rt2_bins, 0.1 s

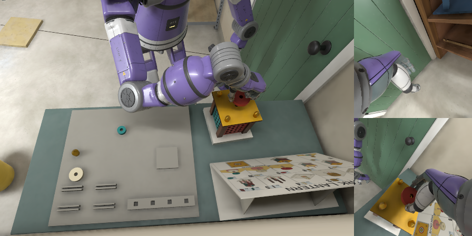R 447 59 1030, 1 1 -100, 20 98 2, 51, tips 15 13 125, 24 78 126, 6 79 125, -10 43 56. L 168 302 471, -5 -6 -100, -64 -77 8, 40, tips 15 -19 124, 21 -74 125, 4 -74 125, -12 -75 122. Base. Camera 682 -299 1572, -41 22 -89, 43 90 2

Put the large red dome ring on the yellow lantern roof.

0 128 128 126 128 128 128 159 128 128 128 128 128 128 128 128 128 128 128 128 128 128 128 128 128 128 148 128 128 128 128 128 128 128 128 128 128 128 128 128 128 128
